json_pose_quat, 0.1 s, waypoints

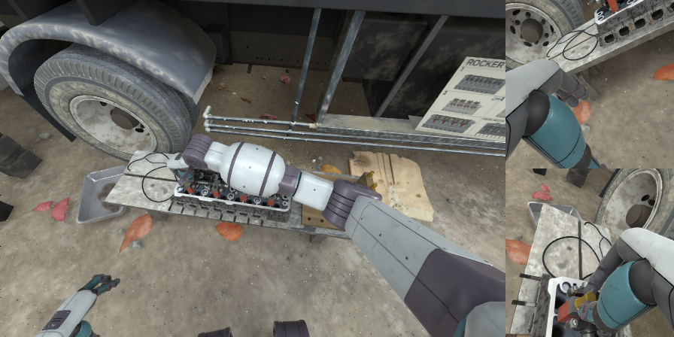R 696 220 519, 1 0 -100, 58 81 0, 0, tips 22 44 153, 24 73 154, 9 54 80. L 282 423 493, 0 0 -100, -100 0 0, 119, tips 21 13 152, 30 -130 154, 6 -130 154. Base. Head -6 55. Camera 257 -7 1190, 57 -6 -82, -10 -100 0
{"right": {"position": [0.696, 0.220, 0.519], "rotation": [0.002, 0.307, 0.952, 0.002], "gripper": 0.000, "thumb": [0.022, 0.044, 0.153], "index": [0.024, 0.073, 0.154], "middle": [0.009, 0.054, 0.080]}, "left": {"position": [0.282, 0.423, 0.493], "rotation": [0.000, -0.707, 0.707, 0.000], "gripper": 0.119, "thumb": [0.021, 0.013, 0.152], "index": [0.030, -0.130, 0.154], "middle": [0.006, -0.130, 0.154]}, "base": [0.000, 0.000, 0.000], "head": [-0.100, 0.965]}

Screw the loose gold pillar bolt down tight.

{"right": {"position": [0.696, 0.221, 0.519], "rotation": [-0.002, 0.360, 0.933, 0.001], "thumb": [0.026, 0.081, 0.135], "index": [0.031, 0.038, 0.137], "middle": [0.009, 0.056, 0.078]}}
